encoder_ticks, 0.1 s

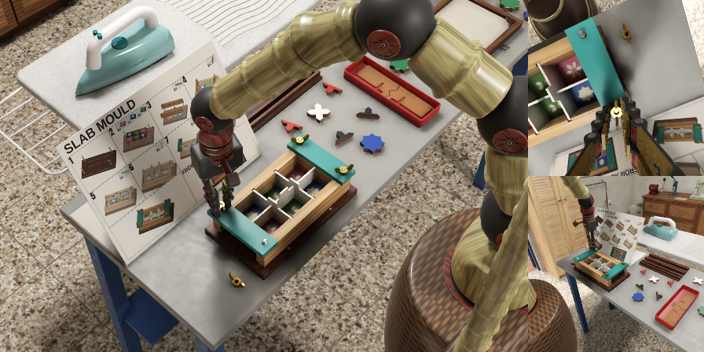R joints -21 15 34 91 0 39 42, 551 201 947, 0 0 -100, 35 94 0, 15. Torso joints 262. Base. Camera -155 816 2207, 43 -45 -78, -73 -69 0
1808,2224,2440,3080,2049,2493,2520,15,262,0,0,2048

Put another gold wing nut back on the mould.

1809,2223,2439,3080,2048,2494,2520,25,262,0,0,2048
